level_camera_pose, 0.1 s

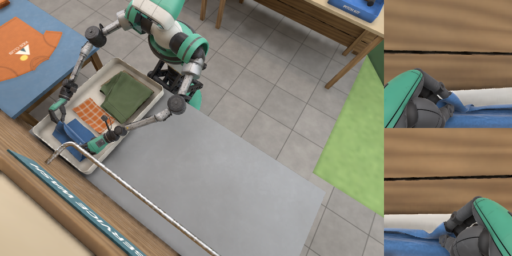R -671 1157 528, 18 62 -76, -73 -44 -53, 0, tips 18 46 122, 22 55 126, 5 49 124, -12 47 122, -27 49 110. L -517 1152 393, -79 61 6, 40 44 81, 0, tips 16 -52 120, 23 -59 127, 3 -50 123, -13 -48 122, -28 -50 110. Base. Camera 1234, 5 91 41, 100 -6 0
R332789382518562424427456447000t500500500i500500500m500500500r500500500l500500500 L371788348421561506540544581000t500500500i500500500m500500500r500500500l500500500 B500500500

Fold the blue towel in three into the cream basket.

R331789383518563424427457447000t503530481i497476488m500493496 L372788347422562505540543581000t504475484i497526488m501506496
